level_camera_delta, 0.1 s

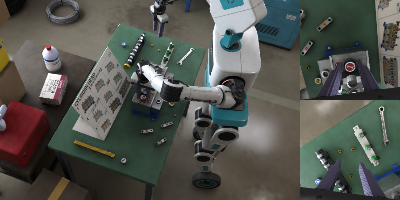R 111 1546 1540, 0 100 0, 51 0 -86, 50. L 28 1590 1088, 0 100 0, -94 0 34, 42. Base. Camera 2517, 3 83 56, 100 -4 0

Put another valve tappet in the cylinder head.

R487506502498505503500 L500485499500501500500 B500500500
